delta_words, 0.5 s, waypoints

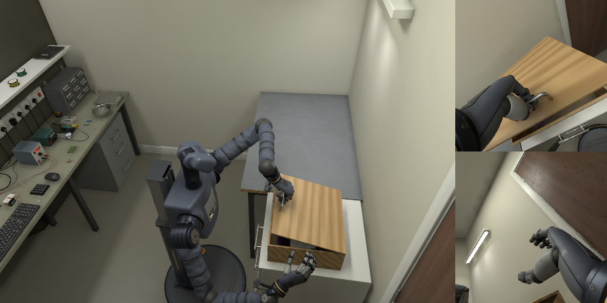R 212 1228 730, 43 -26 86, 57 -66 -49, 73, tips 15 3 125, 21 91 125, 4 91 125, -13 91 122, -27 93 108. L 179 1262 1033, -12 99 3, -97 -12 19, 0, tips 15 -44 122, 22 -50 126, 5 -47 123, -13 -47 122, -27 -55 109. Base. Camera 1517, -4 67 74, 100 7 0

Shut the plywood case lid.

R right 0 close 1t500500500i500500500m499500500r500500500 L left 15 down 47 away 3 tipnear 1 tipright 4 open 1t505468482i497523489m500507496l501501500 B500500500
